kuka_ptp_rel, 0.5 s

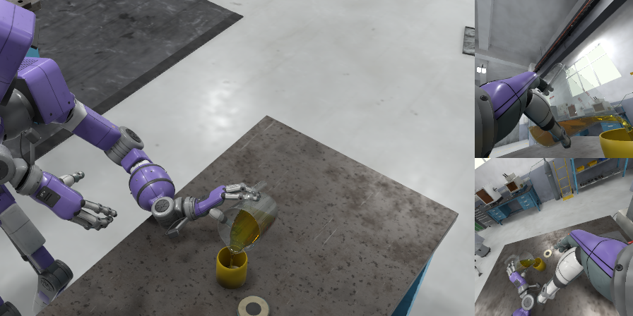R joints 120 36 -46 111 -101 88 -73, 505 -12 413, 1 79 -61, 95 -21 -25, 96, tips 15 -12 123, 21 106 124, 4 106 125, -13 107 122. L joints 53 36 -32 91 -69 -61 115, 659 351 142, 88 38 -28, -13 -38 -92, 96, tips 15 13 123, 21 -104 124, 4 -102 126, -13 -98 122. Torso joints 372. Camera 1284 -637 1471, -40 60 -69, 80 60 5

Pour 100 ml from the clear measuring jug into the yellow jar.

L: PTP_REL {A1 0.04, A2 0.17, A3 -0.10, A4 0.19, A5 -0.18, A6 0.07, A7 -0.58}
L: GRIP(87.4)
